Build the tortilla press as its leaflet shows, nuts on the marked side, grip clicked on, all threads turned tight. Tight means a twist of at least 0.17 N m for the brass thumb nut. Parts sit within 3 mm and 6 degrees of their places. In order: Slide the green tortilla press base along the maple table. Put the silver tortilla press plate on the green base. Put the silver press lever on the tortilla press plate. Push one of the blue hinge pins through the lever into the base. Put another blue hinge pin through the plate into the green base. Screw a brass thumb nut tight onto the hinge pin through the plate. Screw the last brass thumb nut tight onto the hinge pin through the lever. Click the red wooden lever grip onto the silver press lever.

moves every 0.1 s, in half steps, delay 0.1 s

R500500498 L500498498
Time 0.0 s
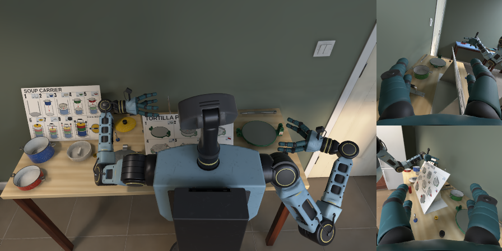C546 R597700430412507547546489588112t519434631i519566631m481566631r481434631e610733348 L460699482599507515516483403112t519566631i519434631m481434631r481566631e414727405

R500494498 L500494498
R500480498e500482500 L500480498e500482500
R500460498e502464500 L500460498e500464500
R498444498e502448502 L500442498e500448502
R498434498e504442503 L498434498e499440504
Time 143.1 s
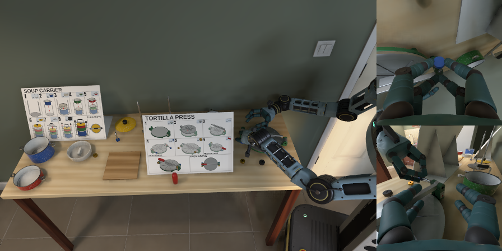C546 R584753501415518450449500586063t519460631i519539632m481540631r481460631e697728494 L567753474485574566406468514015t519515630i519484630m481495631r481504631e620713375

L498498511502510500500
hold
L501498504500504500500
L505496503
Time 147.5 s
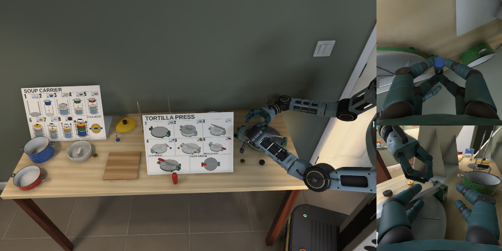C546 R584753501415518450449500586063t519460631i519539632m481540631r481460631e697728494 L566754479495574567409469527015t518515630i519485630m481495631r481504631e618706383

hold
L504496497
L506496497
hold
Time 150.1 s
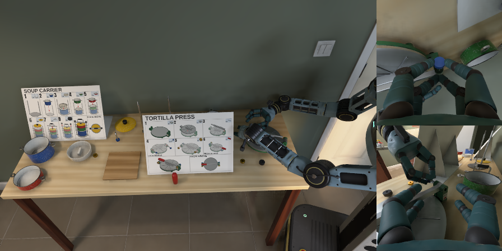C546 R584753501415518450449500586063t519460631i519539632m481540631r481460631e697728494 L567753482495574567409469527015t518516630i519485630m481495631r481504631e618704386

L506498497
L504498497i499540471
L502500498i499540471
L500500500i499540471
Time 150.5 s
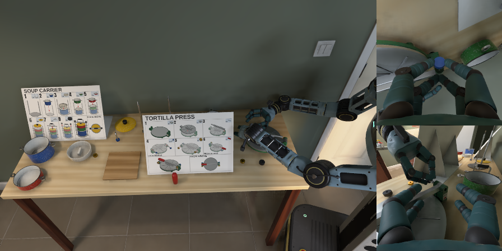C546 R584753501415518450449500586063t519460631i519539632m481540631r481460631e697728494 L568753483494574567409469527015t518516630i519485630m481495631r481504631e618705385

Li499540471
L498496500i499540471
Li499540471
L502494500i499540471
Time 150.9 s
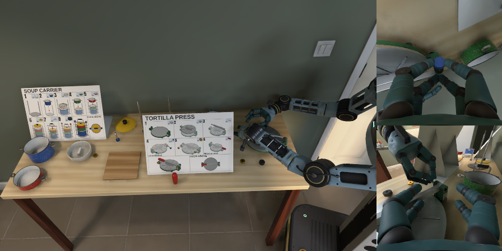C546 R584753501415518450449500586063t519460631i519539632m481540631r481460631e697728494 L567754483495574567409469527015t518516630i519485630m481495631r481504631e618704386

L504496499i498540471
L506496499i498540471
Li498540471
L504498499i498540471
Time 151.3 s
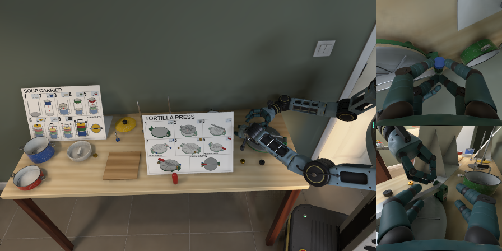C546 R584753501415518450449500586063t519460631i519539632m481540631r481460631e697728494 L567753483495574567409469527015t518516630i519485630m481495631r481504631e618704386

L504500501t501475488i498540471
L505498503i498540471
L506498509i498540471
L506498513i498540471
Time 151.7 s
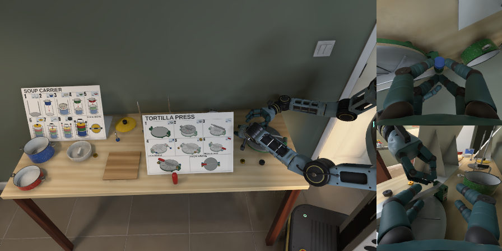C546 R584753501415518450449500586063t519460631i519539632m481540631r481460631e697728494 L568753484495574567409469527015t519516630i519485630m481495631r481504631e618704387

L507498517i498540471
L507498517i498540471
L507496515i498540471
L506498513i498540471
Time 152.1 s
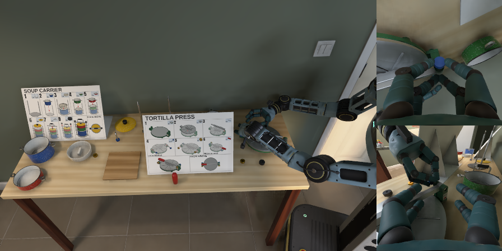C546 R584753501415518450449500586063t519460631i519539632m481540631r481460631e697728494 L569754487495574567409469527015t519516630i519485630m481495631r481504631e619702390

L506498511i498540471
Li498539471
L503498504i498539471
Li498539471
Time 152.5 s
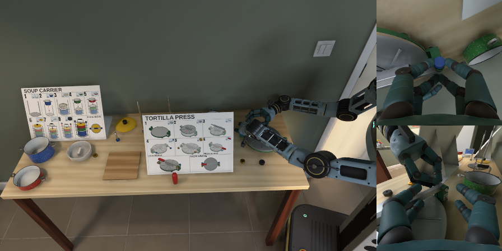C546 R584753501415518450449500586063t519460631i519539632m481540631r481460631e697728494 L569754489495574567409469527015t519516630i519485630m481495631r481504631e619700392

L504496497i498539472
Li498539472
Li498539472
Lt499474487i499539472
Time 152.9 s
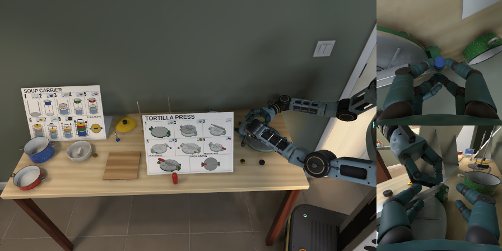C546 R584753501415518450449500586063t519460631i519539632m481540631r481460631e697728494 L569753489495574567409469527015t519516630i519485630m481495631r481504631e620699393

Li499539472
Li499539472
Li499539472
Li499539472
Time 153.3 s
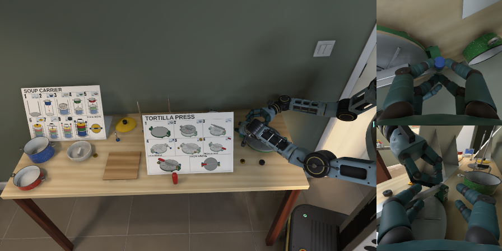C546 R584753501415518450449500586063t519460631i519539632m481540631r481460631e697728494 L569753489495574567409469527015t518516630i519485630m481495631r481504631e620699393

Li499539472
Li498539472
Li498539472
L503496495i498539472
Li498539472
Li498539473
Li498539473
Li498539473
Li498539473
Li498539473
Lt500486494i499522489m500522487r500478487
Lt500501500i500501500m500499500r500499500
